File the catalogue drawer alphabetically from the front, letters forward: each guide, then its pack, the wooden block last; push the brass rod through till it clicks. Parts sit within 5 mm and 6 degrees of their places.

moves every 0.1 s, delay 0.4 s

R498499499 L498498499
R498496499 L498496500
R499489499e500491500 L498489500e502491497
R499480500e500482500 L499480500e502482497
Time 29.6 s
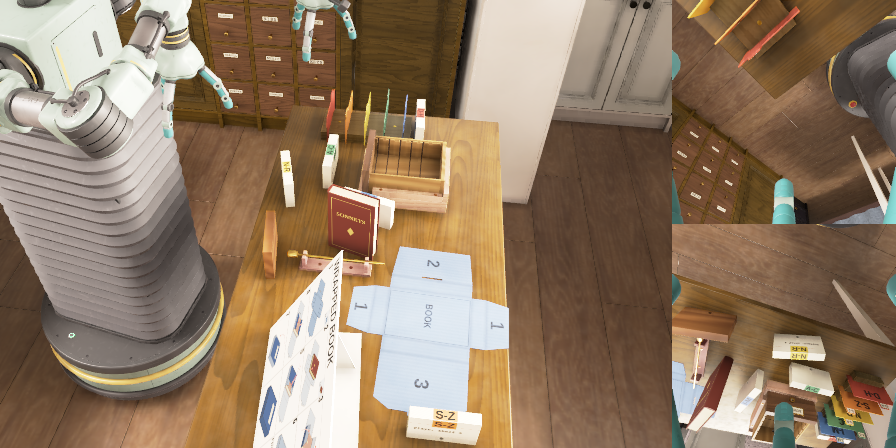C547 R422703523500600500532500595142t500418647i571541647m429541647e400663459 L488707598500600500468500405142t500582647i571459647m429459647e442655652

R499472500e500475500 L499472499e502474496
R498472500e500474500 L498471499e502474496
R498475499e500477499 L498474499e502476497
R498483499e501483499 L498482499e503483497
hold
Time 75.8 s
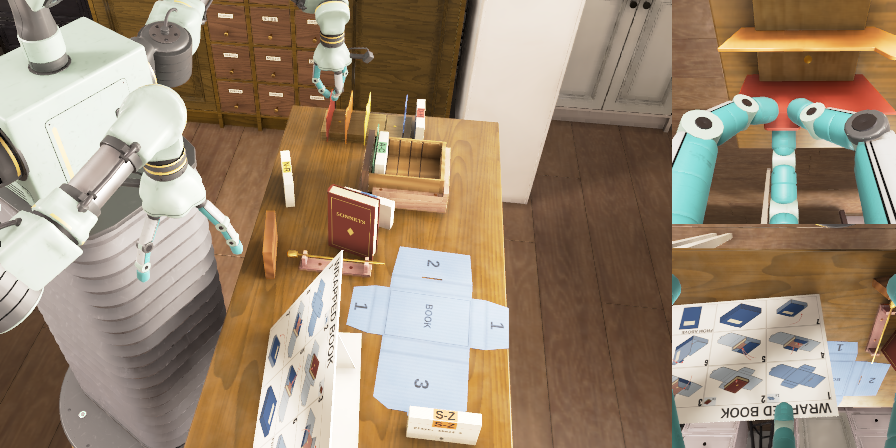C547 R439690420500600500562500579142t500418647i571541647m429541647e396650367 L496752606500600500536500407007t500511647i510494647m490494647e432665616

Lt500492494i489507493m514509492
Lt500489493i485509490m517511489
hold
hold
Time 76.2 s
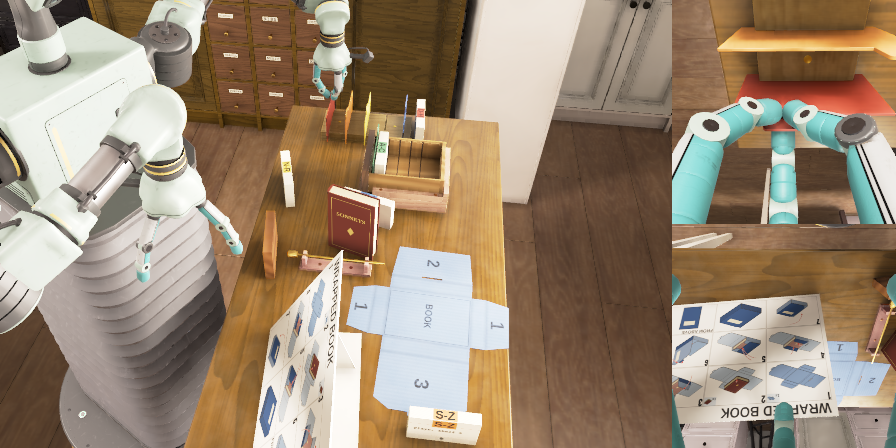C547 R439690419500600500562500579142t500418647i571541647m429541647e396650367 L496752606500600500536500407003t500507647i508495647m491494647e432665616

L499491500i487507492
L499481500
L498467500
L498456500
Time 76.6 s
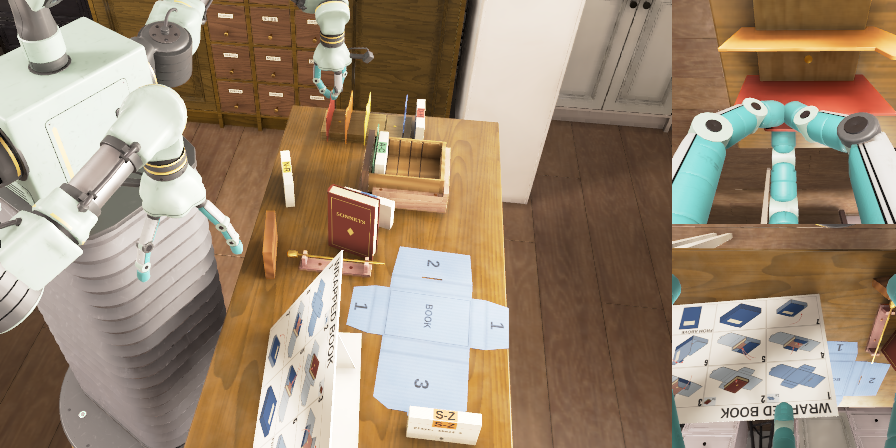C547 R439690420500600500562500579142t500418647i571541647m429541647e396650367 L496752606500600500536500407000t500507646i506497645m492495647e432665616

L498446500
L499440498e493475496
L502439494e497476495
L508443486e505479494
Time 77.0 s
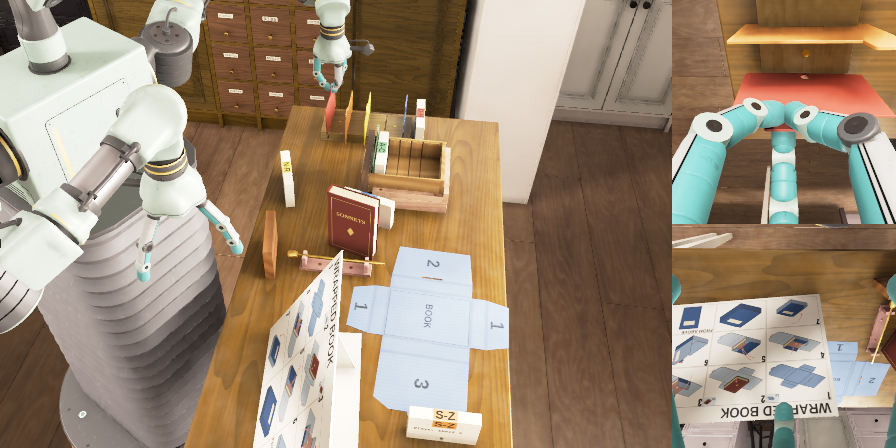C547 R439690420500600500562500579142t500418647i571541647m429541647e396650367 L496743606500600500536500407000t500507646i506497645m492495647e429660615

L517457473e520486493
L525474460
L531488451
L533495448
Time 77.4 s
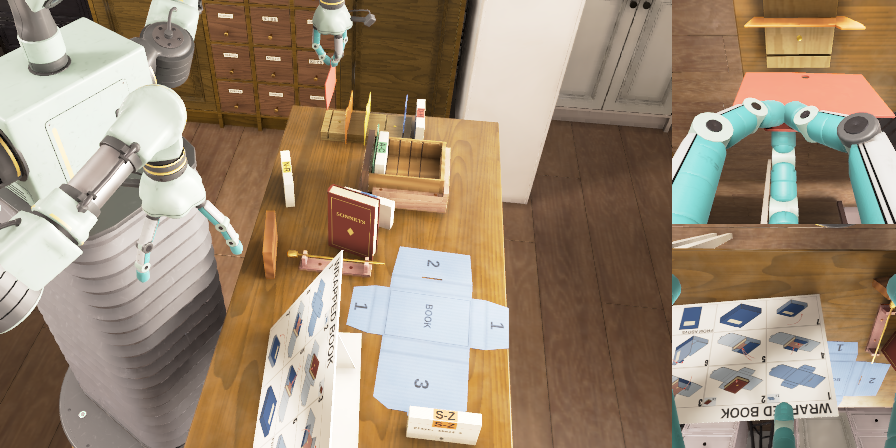C547 R438690420500600500562500579142t500418647i571541647m429541647e396650367 L497722604500600500536500407000t500507646i506497645m492495647e428651614

L533498448
L533499448e551518485
L533499448e553523482
L533499448
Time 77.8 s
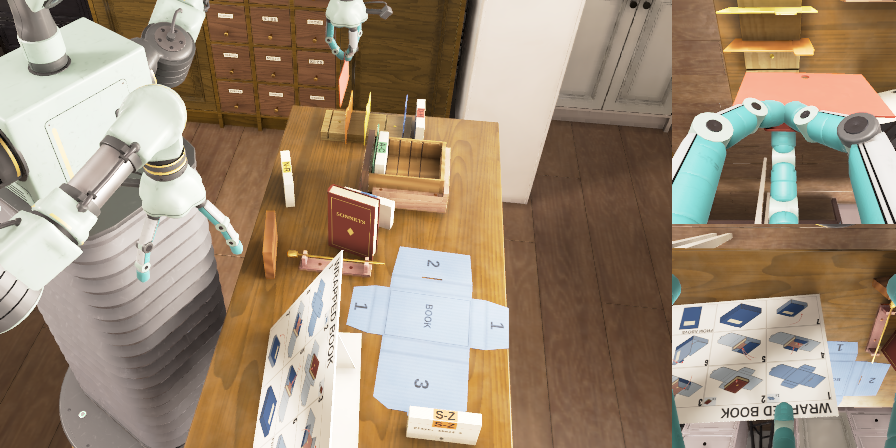C547 R439690419500600500562500579142t500418647i571541647m429541647e397650367 L507716589500600500536500407000t500507646i506497645m492495647e440650611

L533500448
L532503450
L527514456
L521526466
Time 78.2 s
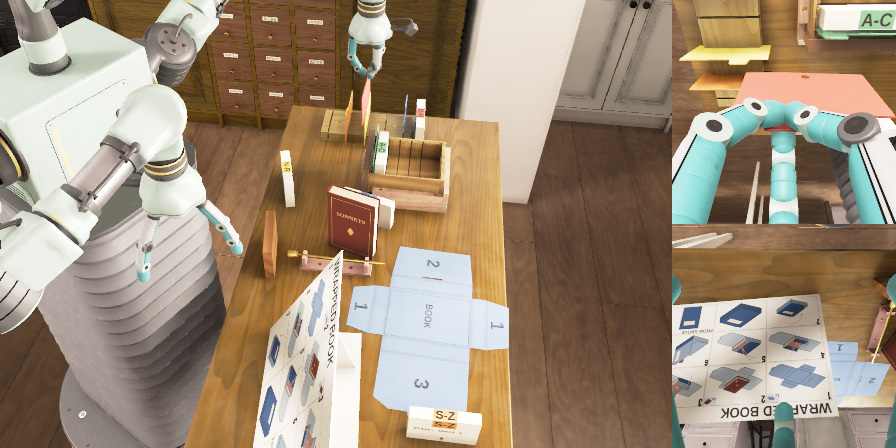C547 R439690420500600500562500579142t500418647i571541647m429541647e396650367 L520716570500600500536500407000t500507646i506497645m492495647e458656605

L512530480
L505527491
L500516498
hold
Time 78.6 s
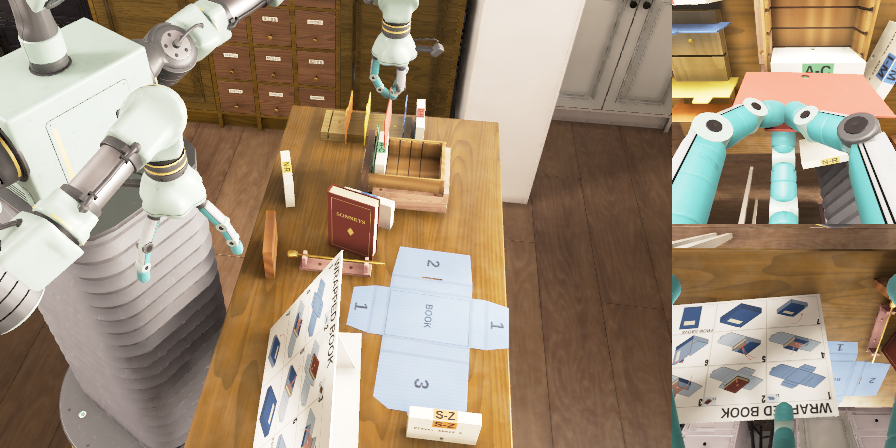C547 R439690419500600500562500579142t500418647i571541647m429541647e396650367 L531720554499600500536500407000t500507646i506497645m492495647e474669596

hold
L498499500
hold
hold
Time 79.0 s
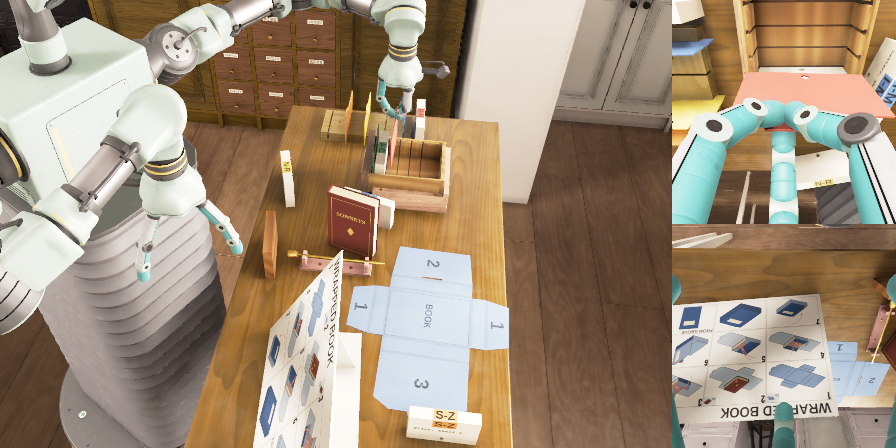C547 R438690420500600500562500579142t500418647i571541647m429541647e396650367 L532728551500600500536500407000t500507646i506497645m492495647e476672594

L495500500500498501500
L491502501500497502500
L490505501500497503500
L491506501500498503500
L493504500
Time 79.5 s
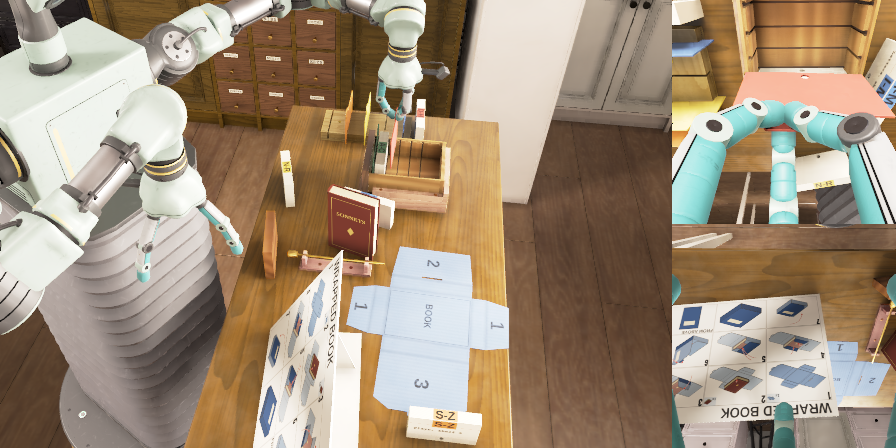C547 R439690419500600500562500579142t500418647i571541647m429541647e396650367 L532728551500600500537500407000t500507646i506497645m492495647e476671594

hold
hold
hold
L499502500
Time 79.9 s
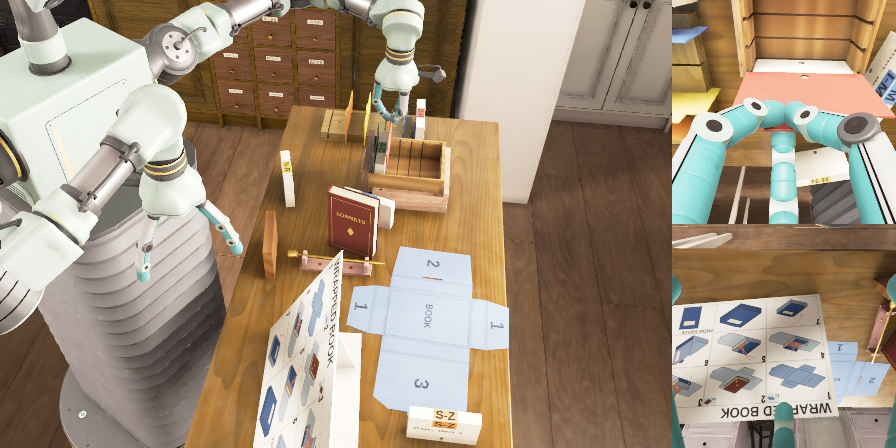C547 R439690420500600500562500579142t500418647i571541647m429541647e396650367 L529731552496600500539502408000t500507646i506497645m492495647e475671595

L499505500
L499508500
L498508500
L498512500
L498515500
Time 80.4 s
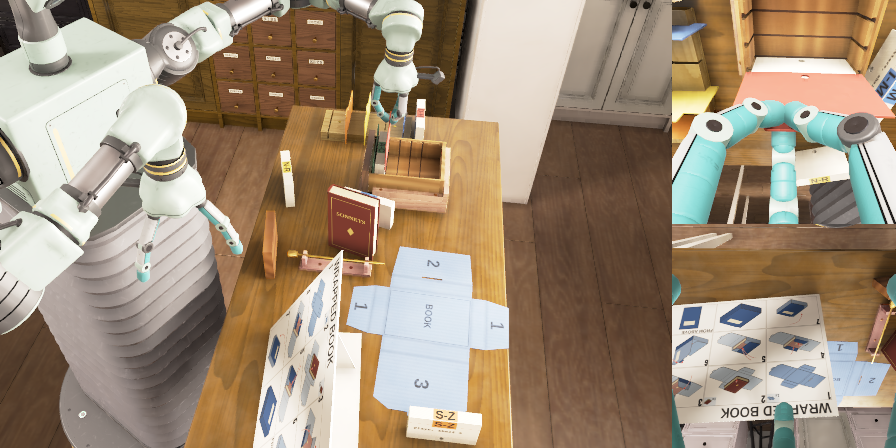C547 R439690420500600500562500579142t500418647i571541647m429541647e396650367 L529732552496600500539502408000t500507646i506497645m492495647e475671595

L498519500
L498520500500500500500
L498518500
L499514500
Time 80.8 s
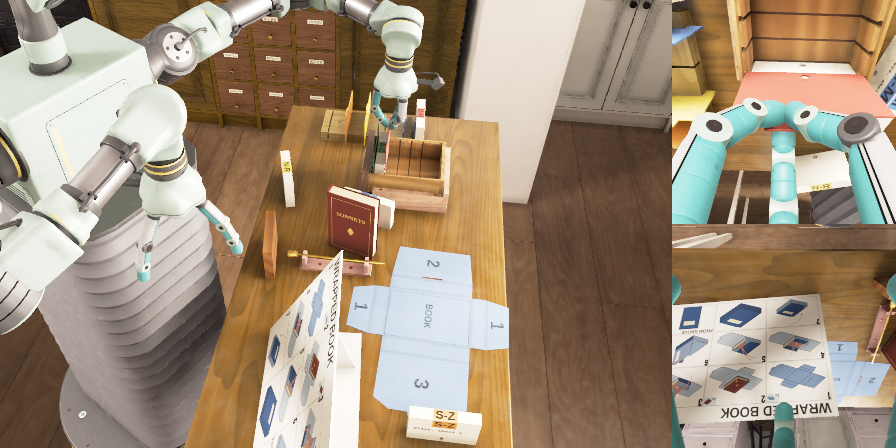C547 R439690420500600500562500579142t500418647i571541647m429541647e396650367 L529736552496600500539502408000t500507646i506497645m492495647e476672595

L499508500
hold
hold
hold
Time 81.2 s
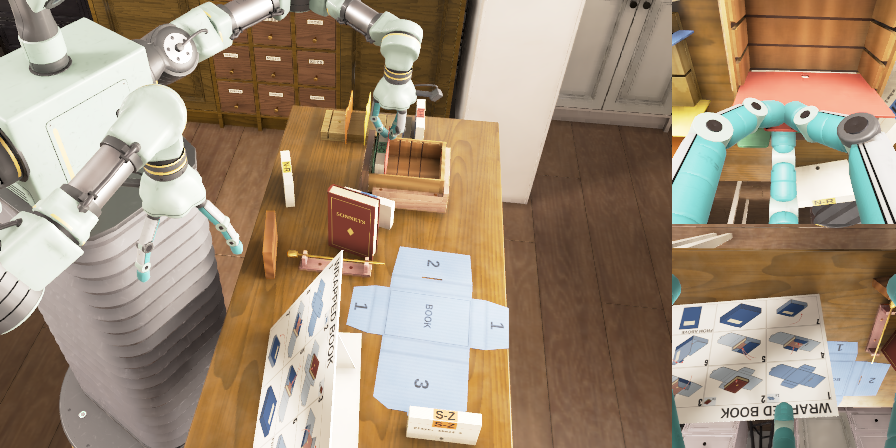C547 R439690420500600500562500579142t500418647i571541647m429541647e396650367 L529743552496600500539502408000t500507646i506497645m492495647e476673594

Lt500492496i490505494m512507493
Lt500497499i497502498m504502498
Lt500501500i501500500m499500500
L498498500t500502500i502499500m498499500
Lt500503500i502498500m498499500
Lt500504500i503498500m497498500
Lt500510500i508495501m492496500
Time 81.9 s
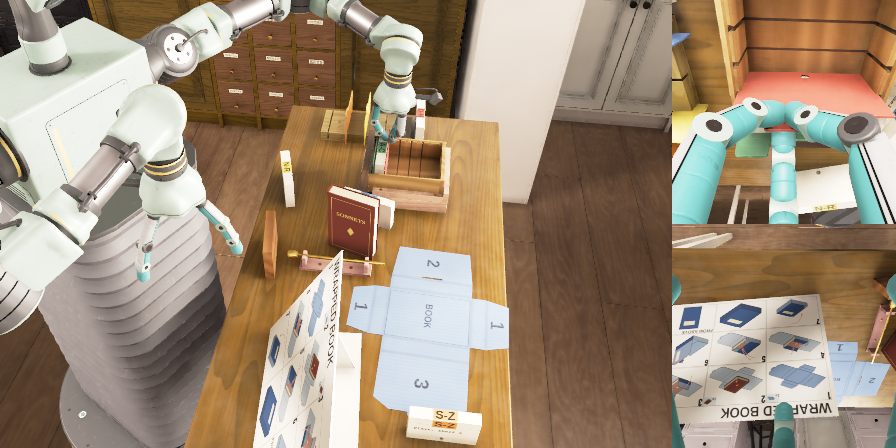C547 R439690419500600500562500579142t500418647i571541647m429541647e396650367 L529744552496600500539502408001t500508646i507497646m491495647e476673594

Li507495501m494497500
Li506496501
hold
hold
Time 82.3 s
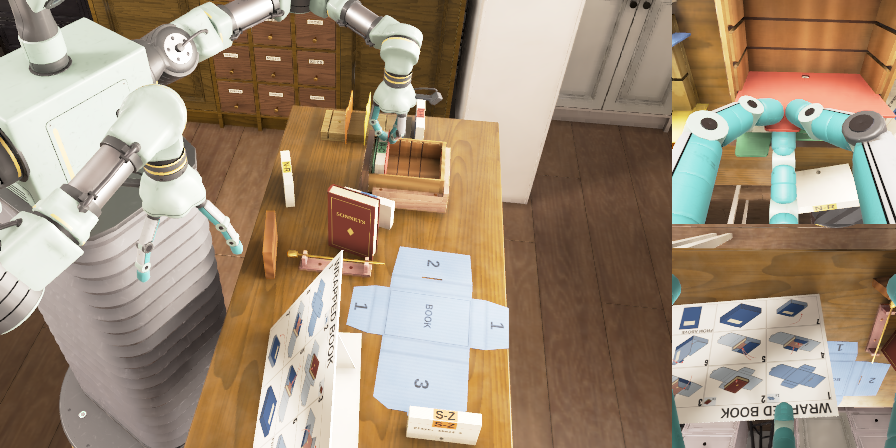C547 R439690420500600500562500579142t500418647i571541647m429541647e396650367 L529744552496600500539502408009t500512646i510495646m488493647e476673594

hold
L499491500
L498483500
L498470500
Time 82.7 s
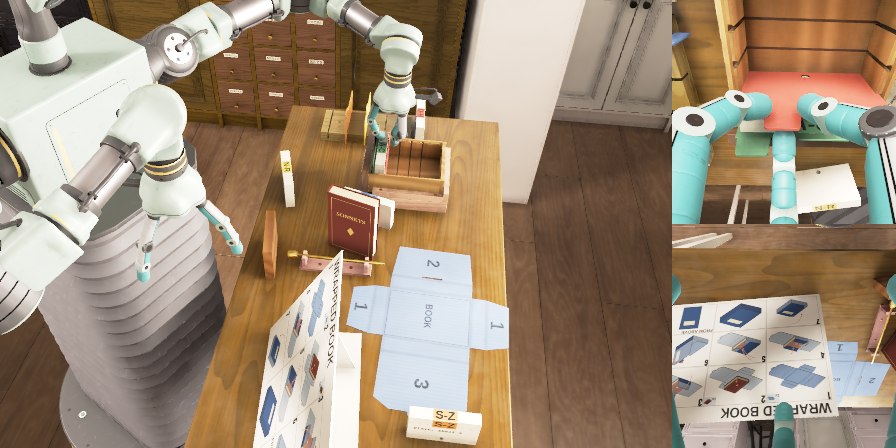C547 R439690420500600500562500579142t500418647i571541647m429541647e396650367 L529744552496600500539502408023t500520646i517491647m483490647e476673594

L498462500
L499460500
L498464500
L498477500
hold
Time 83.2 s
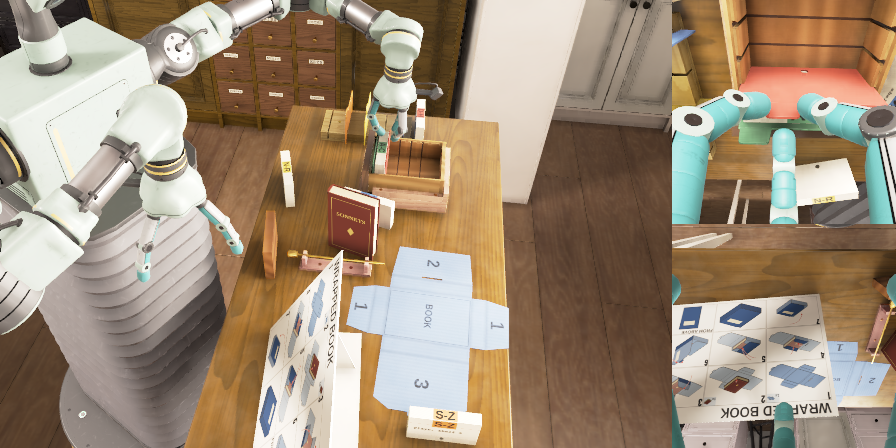C547 R439690420500600500562500579142t500418647i571541647m429541647e396650367 L529738552496600500539502408023t500520646i517491647m483490647e476671595

L498497500
hold
hold
L499499500
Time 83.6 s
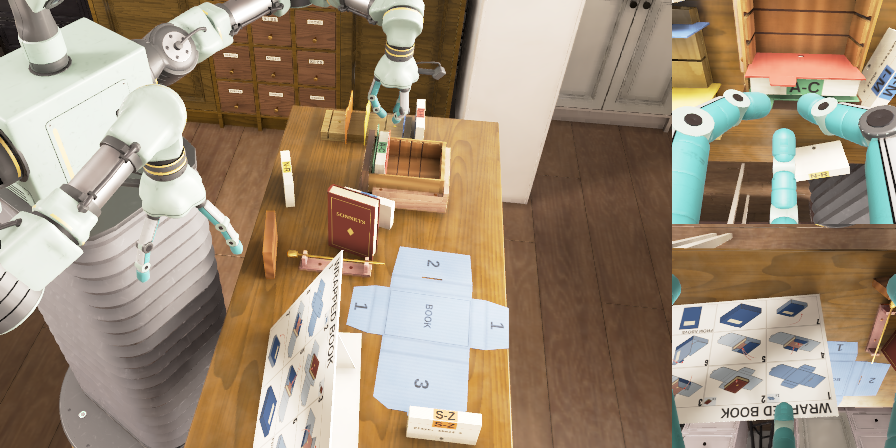C547 R439690419500600500562500579142t500418647i571541647m429541647e396650367 L529727552496600500539502408023t500520646i517491647m483490647e475671595

L502499502500497500500
L508501506499493500500
L515504511498488499500
L521506517497483498500
L527508523497478497500
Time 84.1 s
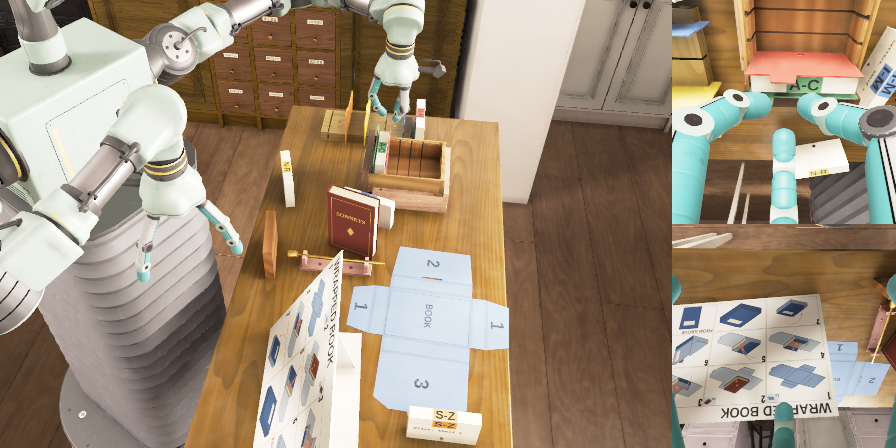C547 R439690420500600500562500579142t500418647i571541647m429541647e396650367 L530727552496600500540502408023t500520646i517491647m483490647e476671594

L531509529497474497500
L533510534497471497500e508511493
Re501500501 L533509538498469496500e509507491
L532508542499468495500e509506492
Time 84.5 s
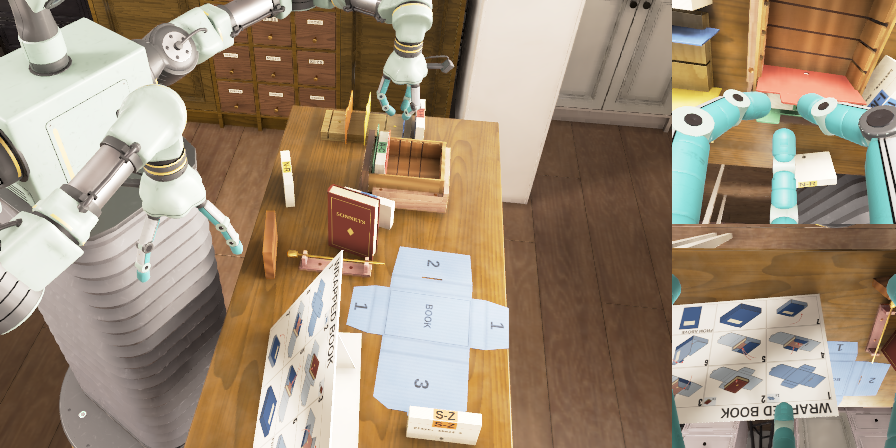C547 R439690419500600500562500579142t500418647i571541647m429541647e396650367 L537729557498600496557498418023t500520646i517491647m483490647e477673594

Re501500501 L530505544499468495500e509502491
Re501500502 L526504544500470495500e509501490
L522501543501472494500e509501492
L518499540501475494500e508501493
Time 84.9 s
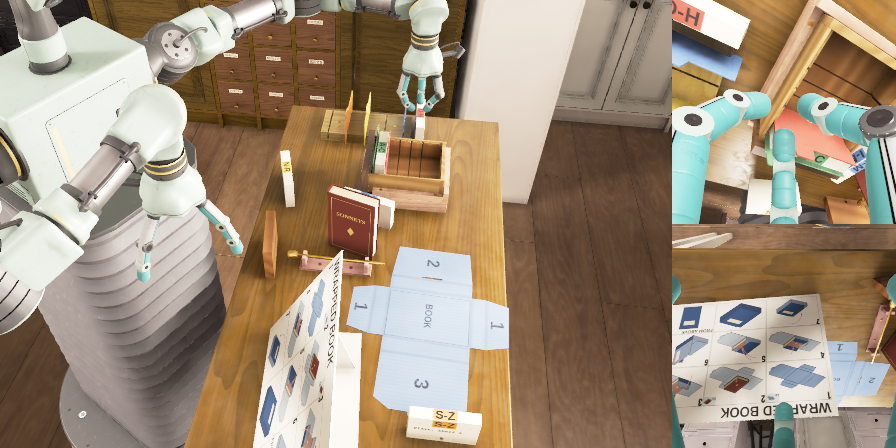C547 R439690420500600500562500579142t500418647i571541647m429541647e397650367 L550733570503600493583493444023t500520646i517491647m483490647e479675591

L513497534501480495500e507500493
L508496524501486497500e507499494
L503497515501492498500e505500496
Le503501498
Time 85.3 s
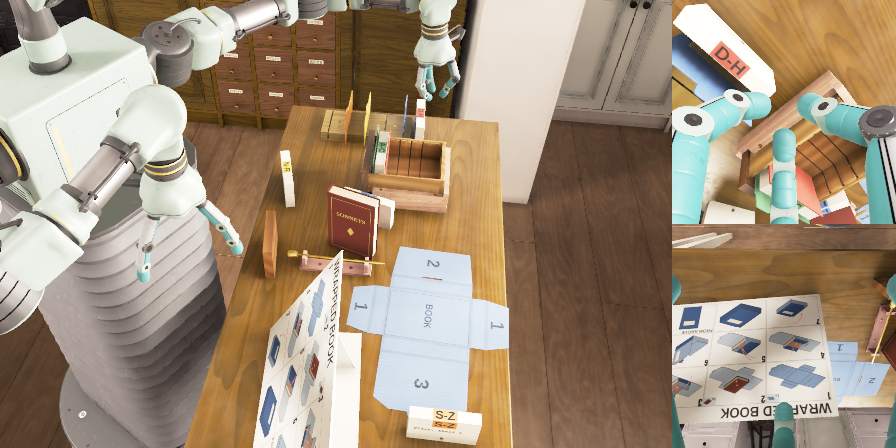C547 R439690420500600500562500579142t500418647i571541647m429541647e396650367 L559735585511599496596488476023t500520646i517491647m483490647e481675589

hold
hold
hold
L498499500
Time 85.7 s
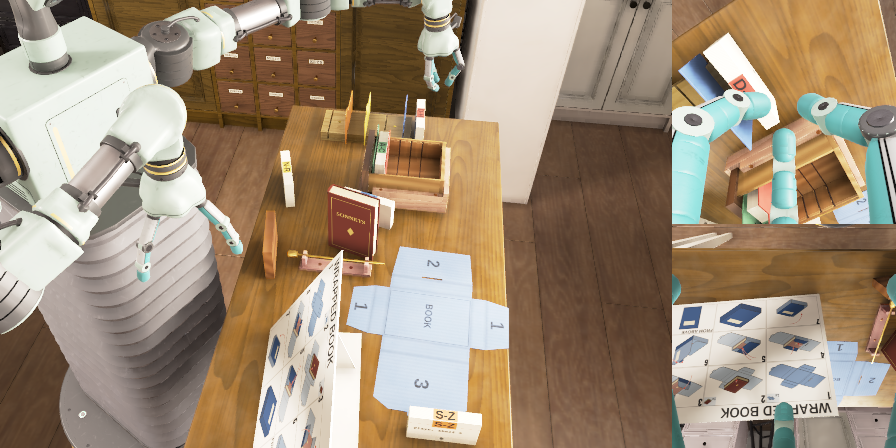C547 R439690419500600500562500579142t500418647i571541647m429541647e396650367 L562734592514599498598485489023t500520646i517491647m483490647e482675588

L498506500
L498515499
L498526499
L498532499t500504500i503498499m497498499
L498531499t500512500i510494499m489494499
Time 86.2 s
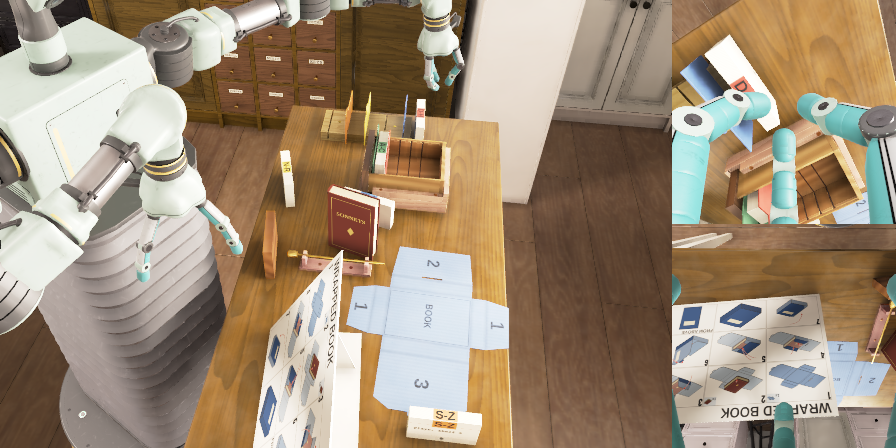C547 R439690420500600500562500579142t500418647i571541647m429541647e396650367 L562734592515599498598485489023t500520646i517491647m483490647e482675588

L498525499t500503500i503498500m497498500
L498514499500499499500t500508500i508495500m492496500
Lt500513500i512493500m488493500
Lt500522500i519489500m481489500
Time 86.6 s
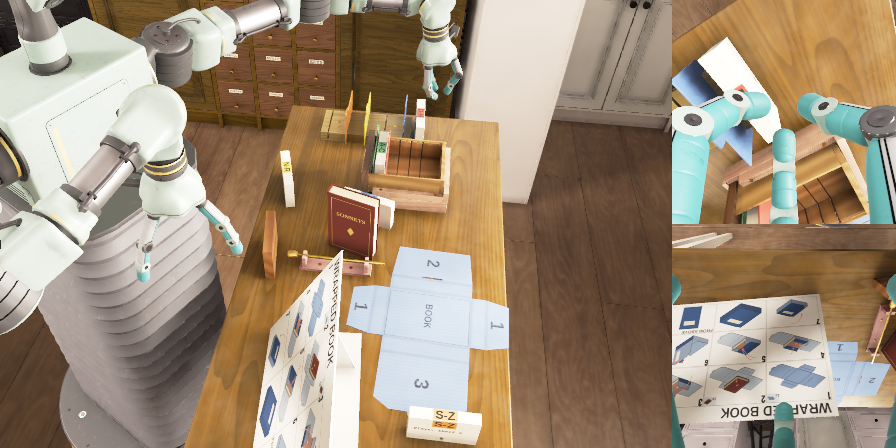C547 R439690420500600500562500579142t500418647i571541647m429541647e396650367 L562744592514599498598485489027t500522646i519490646m482489646e483678587

Lt500525500i522487500m478487500
Lt500526500i524486500m476486500
Lt500524500i524486500m476486500
Lt500527499i521488500m479488500
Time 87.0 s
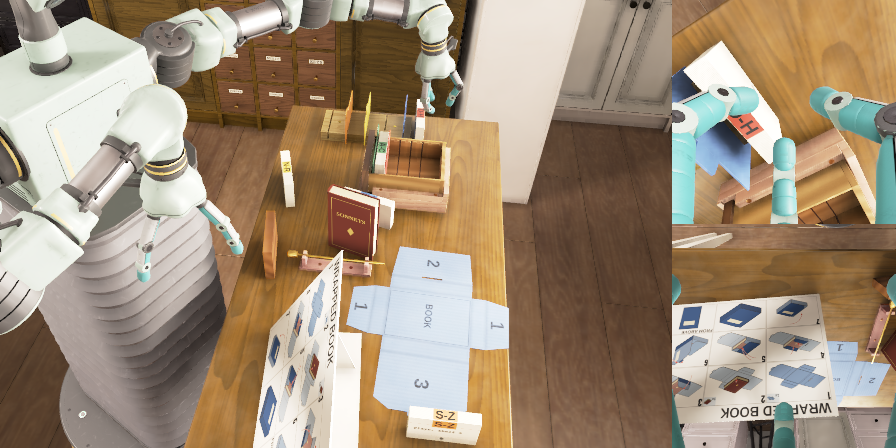C547 R439690420500600500562500579142t500418647i571541647m429541647e396650367 L562750592515599498598485490054t500536647i530483646m470483647e483678587

Lt500525495i523486494m477487494
L498498500t500518494i517490493m483490493
hold
Lt500505498
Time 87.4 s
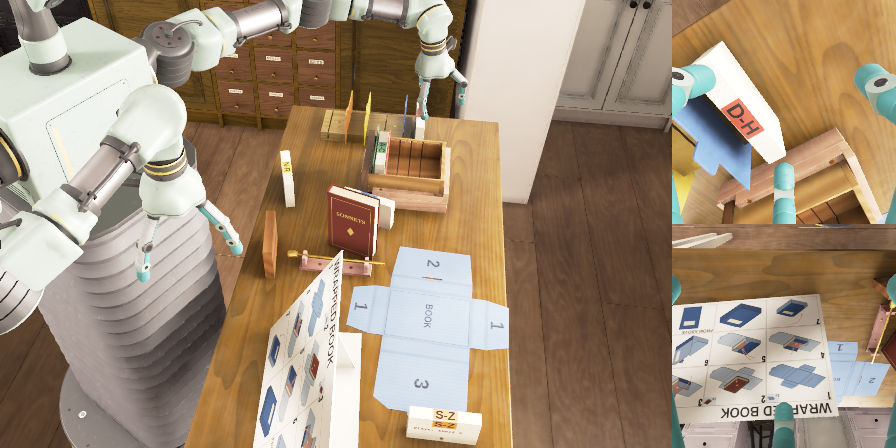C547 R439690419500600500562500579142t500418647i571541647m429541647e396650367 L562750592515599498598485490121t500569647i559466647m441466648e483679587

Lt500504498
Lt500501499
hold
hold
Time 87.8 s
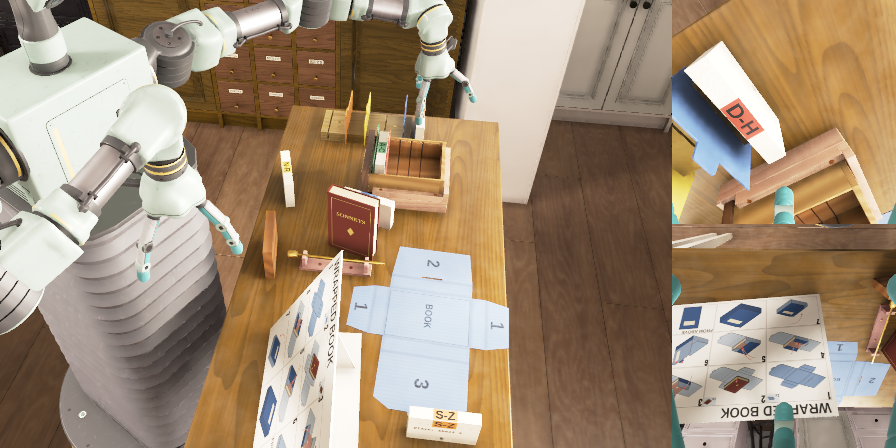C547 R439690420500600500562500579142t500418647i571541647m429541647e396650367 L562750592515599498598485490142t500591642i579455641m421455641e483678587

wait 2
L499506499500501500500
L499513499
L499519499
L499518499
L499515499
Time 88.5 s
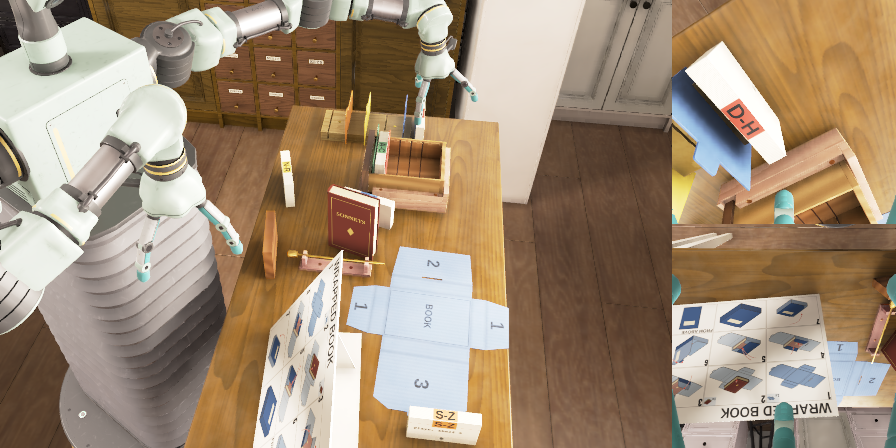C547 R439690420500600500562500579142t500418647i571541647m429541647e396650367 L562750592515599498598485490142t500593640i580454640m420454641e483679587

L498511499
hold
L498501500
hold
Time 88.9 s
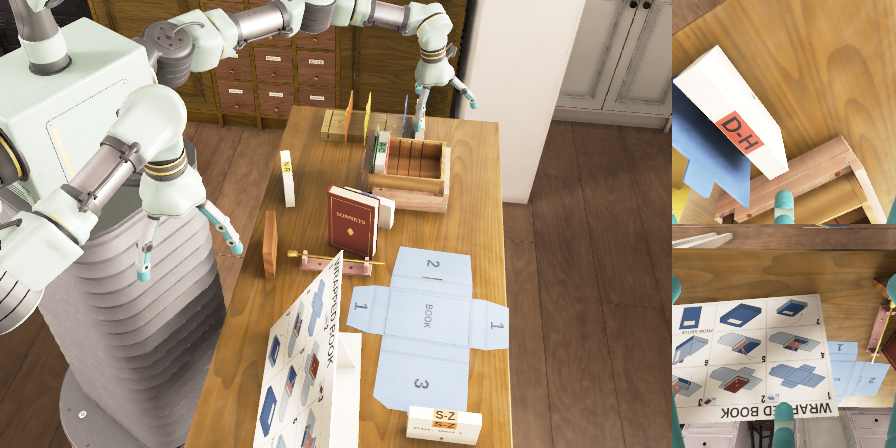C547 R439690420500600500562500579142t500418647i571541647m429541647e396650367 L562756592515599498598485489142t500593640i580454640m420454641e485681585

Lt500494503i497502502m503502502
Lt500487506i491506506m510506506
Lt500488506i491505506
Lt500492503i491505504m509505504
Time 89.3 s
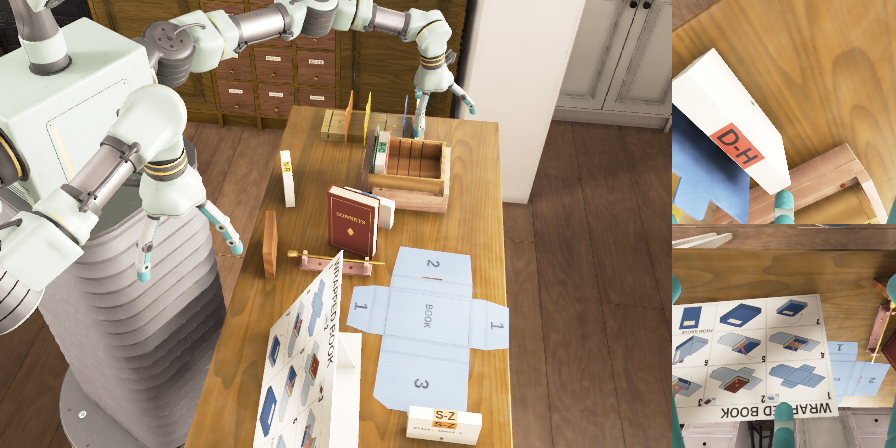C547 R439690420500600500562500579142t500418647i571541647m429541647e396650367 L562759592515599498598485489142t500593640i580454640m420454641e485682585

Lt500496501i491505502m507504502
Lt500496500i494503500m505503500
Lt500496500i500499500m501500500
Lt500505499i496502502m505502502
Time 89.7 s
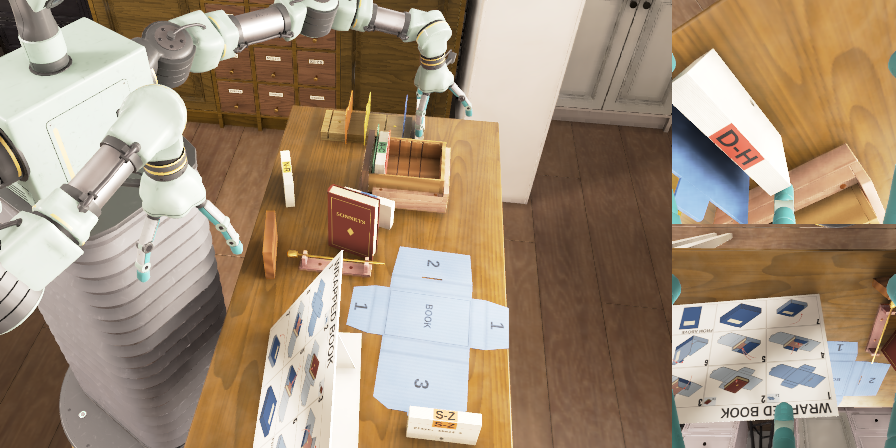C547 R439690419500600500562500579142t500418647i571541647m429541647e396650367 L562759592515599498598485489142t500580646i571459646m430460646e485682584

Lt500501501i487507504m512506504
Lt500493503i478512505m521512505
Lt500486504i474513504m526513504
Li474511504m526511504
